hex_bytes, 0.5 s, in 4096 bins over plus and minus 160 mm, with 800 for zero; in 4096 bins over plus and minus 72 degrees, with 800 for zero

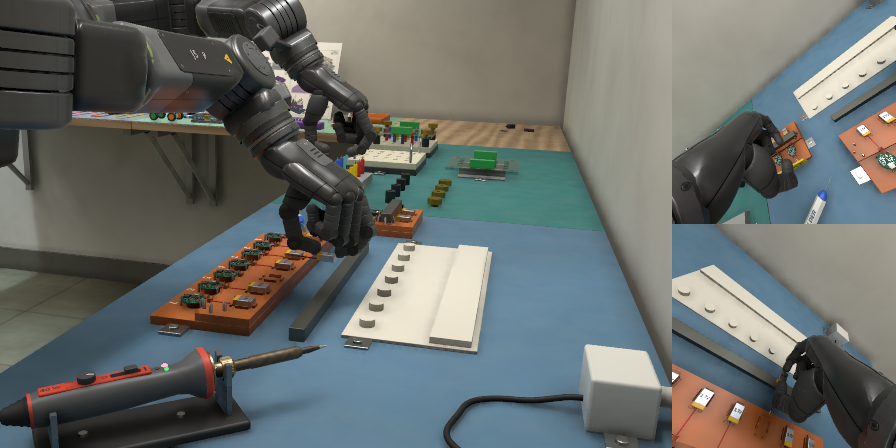R -2 240 783, 1 100 0, 97 -1 -26, 7, tips 18 31 107, 18 61 109, 7 43 68, -10 41 61, -22 40 55. L 8 174 1085, 0 100 0, -97 0 23, 13, tips 18 -27 107, 17 -67 108, 7 -44 74, -10 -40 66, -21 -39 60. Base. Camera 1066, 1 25 97, 100 -3 0

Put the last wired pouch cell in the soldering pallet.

7A15768B68027FC7F2F72800800800800800800800800800800800800800800800800800800800800800DE0800800800800800800800800800800800800800800800800800800
